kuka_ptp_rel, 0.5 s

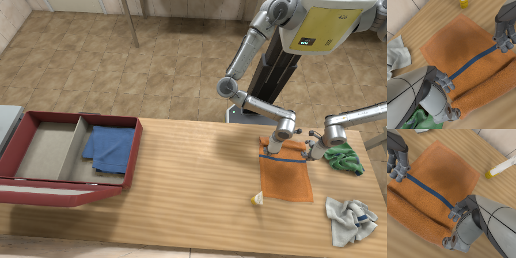R joints 37 35 -61 104 46 -89 71, 509 -125 82, -57 5 -82, 82 -7 -57, 48, tips 13 19 134, 25 83 135, 7 83 135, -11 83 131. L joints 83 31 -120 100 72 -43 90, 526 72 82, -57 5 -82, -82 7 57, 47, tips 13 -19 134, 25 -83 135, 7 -83 135, -11 -83 132. Torso joints 873. Base. Camera 969 -557 1117, -45 -2 -89, -6 100 1

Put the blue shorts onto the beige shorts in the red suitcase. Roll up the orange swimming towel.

R: PTP_REL {A1 -6.16, A2 2.73, A3 -5.40, A4 10.72, A5 -25.26, A6 2.81, A7 8.82}
R: GRIP(47.9)
L: PTP_REL {A1 -5.82, A2 4.85, A3 -0.62, A4 11.37, A5 -38.97, A6 -12.11, A7 26.79}
L: GRIP(47.9)
SET_torso({t1 1.1})
